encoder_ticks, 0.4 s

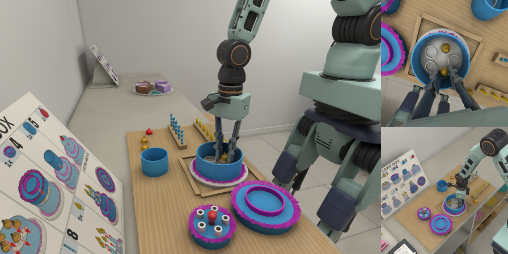R joints -1 41 -1 121 2 18 -38, 432 4 51, 0 1 -100, 58 -81 -1, 24. Torso joints 428. Base. Camera 708 508 383, -29 -87 -40, -95 31 2
2039,2512,2042,3426,2075,2257,1621,24,428,0,0,2048

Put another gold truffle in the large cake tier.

2038,2467,2041,3435,2073,2291,1623,28,428,0,0,2048
